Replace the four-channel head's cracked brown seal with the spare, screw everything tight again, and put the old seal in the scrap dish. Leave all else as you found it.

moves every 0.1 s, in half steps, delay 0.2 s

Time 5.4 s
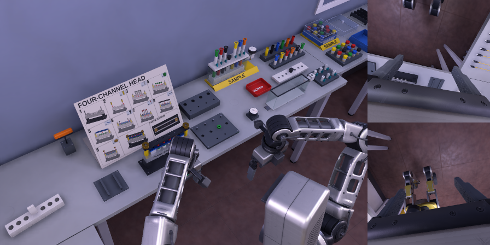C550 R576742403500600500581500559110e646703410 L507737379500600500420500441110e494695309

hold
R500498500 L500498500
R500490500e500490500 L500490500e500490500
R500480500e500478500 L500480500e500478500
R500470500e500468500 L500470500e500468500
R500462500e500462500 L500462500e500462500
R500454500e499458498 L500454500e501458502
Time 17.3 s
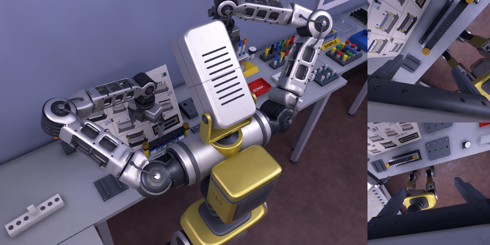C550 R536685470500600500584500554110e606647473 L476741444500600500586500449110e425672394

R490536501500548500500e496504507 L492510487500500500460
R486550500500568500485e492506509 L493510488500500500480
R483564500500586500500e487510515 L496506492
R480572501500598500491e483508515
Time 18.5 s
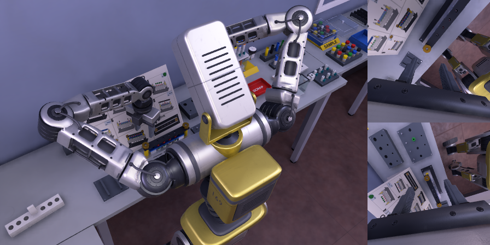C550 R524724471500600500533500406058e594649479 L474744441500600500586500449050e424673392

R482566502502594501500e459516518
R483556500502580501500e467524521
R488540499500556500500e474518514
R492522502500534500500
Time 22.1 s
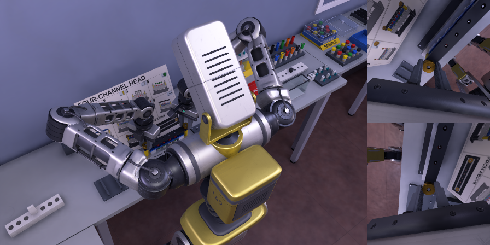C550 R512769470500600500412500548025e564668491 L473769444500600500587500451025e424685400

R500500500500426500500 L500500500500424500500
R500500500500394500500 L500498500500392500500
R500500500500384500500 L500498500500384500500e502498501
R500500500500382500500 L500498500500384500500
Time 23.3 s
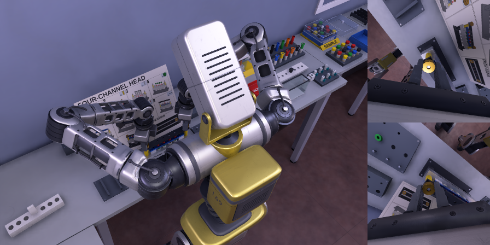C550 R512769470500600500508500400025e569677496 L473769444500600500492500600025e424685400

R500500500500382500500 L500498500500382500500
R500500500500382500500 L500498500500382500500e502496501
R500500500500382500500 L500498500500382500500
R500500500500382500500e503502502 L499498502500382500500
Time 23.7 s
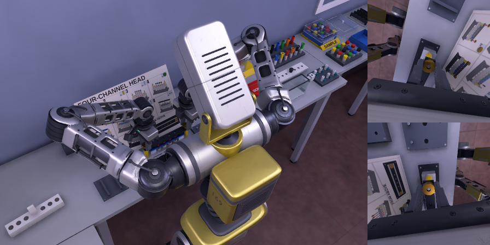C550 R512769470500600500582500443025e570679497 L473769444500600500418500557025e424685400

R500500500500382500500 L499498502500382500500
R500500500500382500500 L499498502500382500500e502496501
R500500500500384500500 L499498502500382500500
R500500500500384500500 L499498502500382500500e502496501
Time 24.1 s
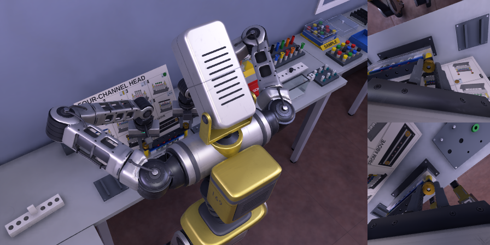C550 R512769470500600500598500518025e570680497 L473769444500600500402500482025e424685400

R500500500500382500500 L499498502500382500500
R500500500500382500500e500500500 L499498502500384500500
R500500500500382500500 L499498502500384500500e503496502
R500500500500408500500 L499500502500408500500
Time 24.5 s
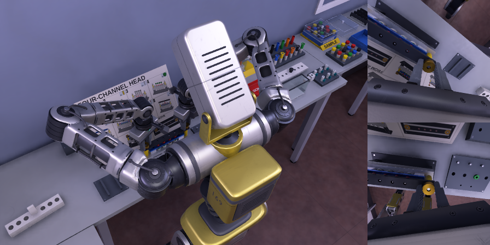C550 R512769470500600500548500588025e571682498 L473769444500600500453500412025e424684400

R500500500500456500500 L499500502500456500500
R500500500500490500510 L499500502499488502510
hold
hold
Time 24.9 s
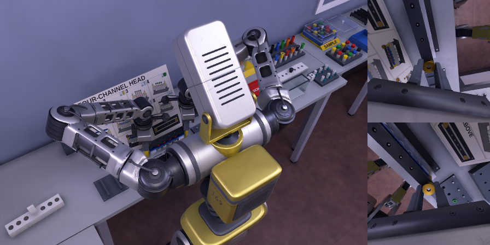C550 R512769470500600500486500599025e571682498 L473769444500600500514500401025e424684400

L501500498
R500500500500526500500 L501500498500528500500
R500500500500574500500 L500500500500576500500
R500500500500606500500e497494498 L500500500500606500500e499498497
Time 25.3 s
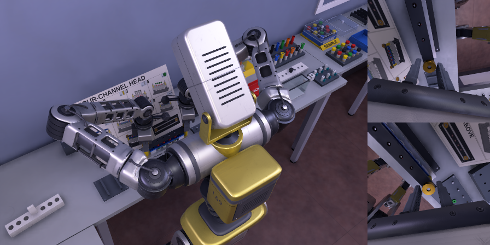C550 R512769470500600500486500599035e571682498 L473768444500600500515500401035e424684400

R500500500500616500500 L500500500501616498500
R500498500500618500500 L501500498500618500500
R500498500500618500500e497492498 L498500499500618500500e500498500
R500500500500618500500 L500500500500618500500
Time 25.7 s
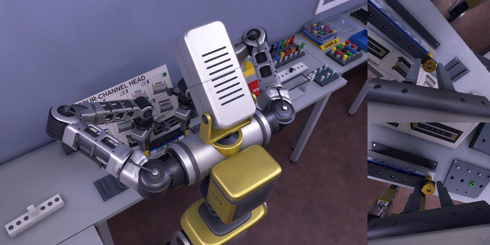C550 R512769470500600500553500585035e571681497 L473768444500600500447500415035e424684400

R500502500500616500500 L500500500500616500500
R500502500500616500500e497494498 L500500500499616502500e502500501
R500500500500618500500 L500500500500618500500
R500498500500618500500 L500500500500618500500
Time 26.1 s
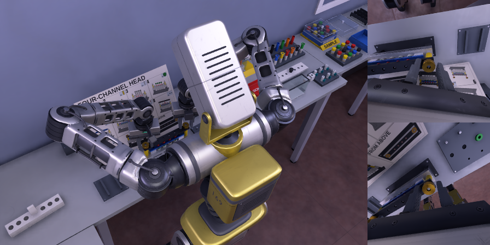C550 R512769470500600500599500512035e570680497 L473769444500600500401500488035e424685400

R500498500500618500500e498490496 L500500500500618500500e501498503
R499500502500618500500 L502500501500618500500
R502500501500616500500 L500500500500616500500
R500500500500616500500e496490495 L498500499500616500500e500500500
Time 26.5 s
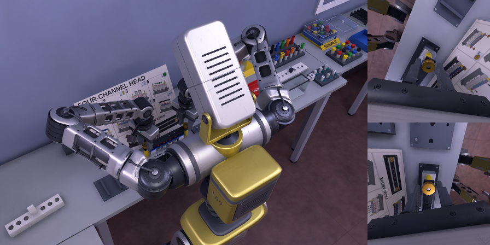C550 R512768470500600500563500422035e569678496 L473768444500600500437500578035e424685400

R500500500500618500500 L500500500500618500500
R500500500500618500500 L502500501500618500500
R500500500500618500500e495488497 L500500500500618500500e502498501
R500500500500618500500 L500500500500618500500
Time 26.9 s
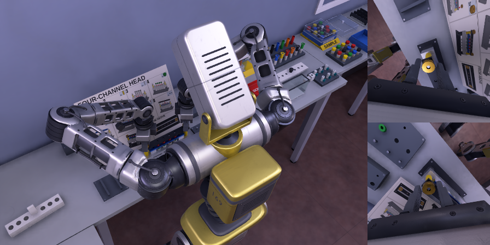C550 R512768470500600500479500402035e569676496 L473769444500600500521500598035e424685400

R500500500500618500500 L500500500500618500500
R500500500500616500500e493486493 L500500500500616500500e500500500
R500500500500616500500 L499500502500616500500
R500500500500618500500 L500500500500618500500e500498500
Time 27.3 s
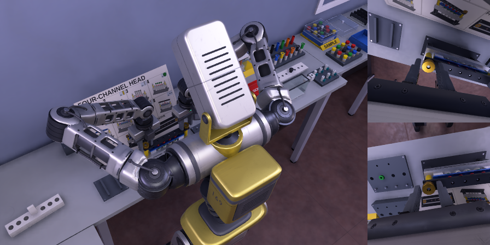C550 R512768470500600500416500445035e568675495 L473769444500600500584500555035e424685400

R500500500500618500500 L500500500501618498500
R500500500500590500465 L500498500501590498465
R500500500500544500500 L500500500500544500500
R500500500
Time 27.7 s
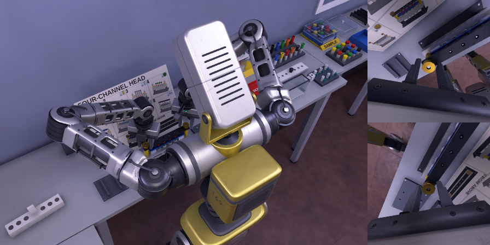C550 R512768470500600500408500539035e566671493 L473769444500600500592500461030e423686400

hold
R500500500500472500500 L498500499500472500500e503496502
R500500500500424500500 L498500499500424500500
R500500500500394500500e502508504 L500500500500394500500
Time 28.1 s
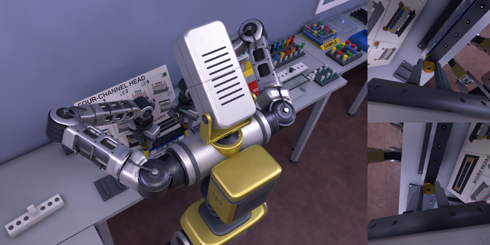C550 R512768470500600500413500549026e566671493 L473768444500600500587500451027e423686400

R500500500500384500500 L500500500500384500500
R500500500500382500500 L500500500500382500500e502494501
R500500500500382500500 L500500500500382500500
R500500500500384500500 L500500500500382500500
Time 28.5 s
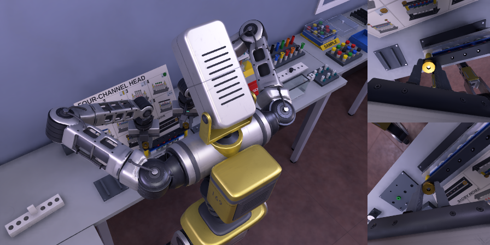C550 R512768470500600500402500480026e567673494 L473768444500600500598500520027e423686400

R500500500500384500500e503508502 L500500500500382500500e502498501
R500500500500382500500 L500500500500384500500
R500500500500382500500 L502500501500384500500
R502500501500382500500e505506503 L502500501500382500500e502498504
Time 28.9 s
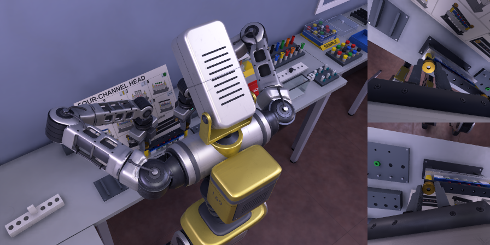C550 R512768470500600500453500412026e568676495 L473768444500600500546500589027e424685400

R502500501500382500500 L502500501500382500500
R502500501500382500500 L502500501500382500500
R502500501500382500500e503506502 L502500501500382500500e502496504
R502500501500382500500 L502500501500382500500
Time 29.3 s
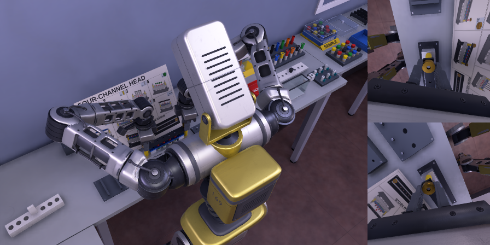C550 R512768470500600500540500408026e569678496 L473768443500600500460500592027e424685400

R502500501500382500500 L501500503500382500500
R501500503500384500500e503504502 L501500503500382500500e500498500
R501500503500384500500 L501500503500382500500
R499500502500382500500 L501500503500382500500e500496500
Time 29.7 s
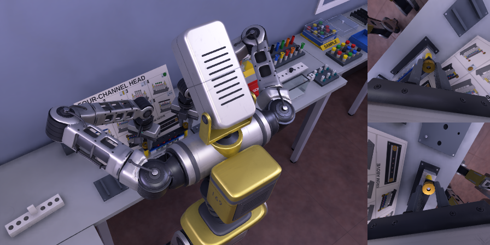C550 R512768470500600500597500474026e570680497 L473768443500600500403500526027e424685400

R499500502500382500500 L501500503500382500500
R499500502500382500500e502502501 L499500502500384500500
R499500502500382500500 L499500502500384500500
R499500502500382500500 L499500502500382500500e503494502
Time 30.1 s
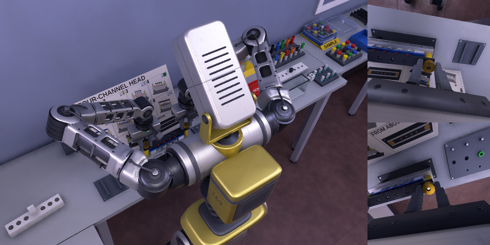C550 R512768470500600500581500559026e571681497 L473768443500600500419500441027e424684400

R499500502500382500500 L499500502502382501500
R499500502500410500500 L499500502502408501500
R499500502500458500500 L499500502500456500500
R499500502500488500500
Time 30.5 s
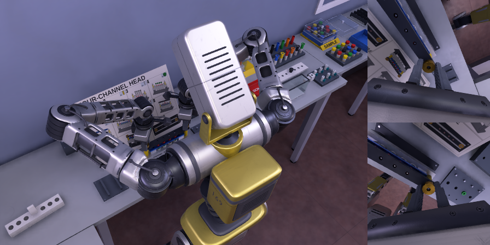C550 R512768470500600500496500600026e571682498 L474768444500600500503500400027e424684400

hold
hold
R500500500500502500510 L497500501500500500510
R498500499500502500509 L497500501500500500508
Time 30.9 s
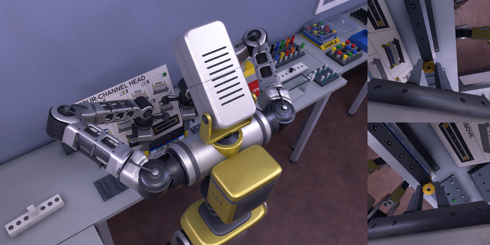C550 R512768470500600500485500599026e571683498 L474768444500600500514500401027e424684400

hold
R500500500
R502500501500526500500e497494498 L501500498500526500500
R500500500500574500500 L502500501500574500500
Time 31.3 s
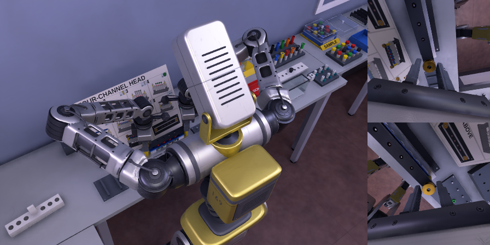C550 R512768470500600500486500599035e571682498 L473768444500600500514500401035e424684400

R500500500500606500500 L500500500500606500500e502498501
R500500500500616500500e497494498 L500500500500616500500
R500500500499618502500 L501500498500618500500
R498500499499618502500e501490498 L500500500500618500500
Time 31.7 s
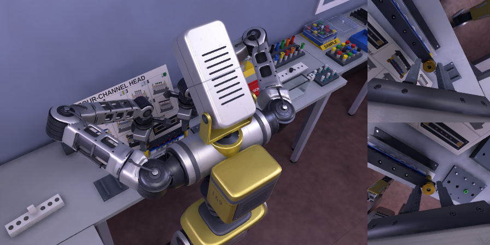C550 R512768471500600501543499590035e571681497 L473768444500600500457500410035e424683400

R501500498500618500500 L500500500500618500500
R500500500500616500500 L500500500500618500500e500500500
R500500500500616500500 L500500500500618500500
R500500500500618500500e497492498 L500500500500616500500
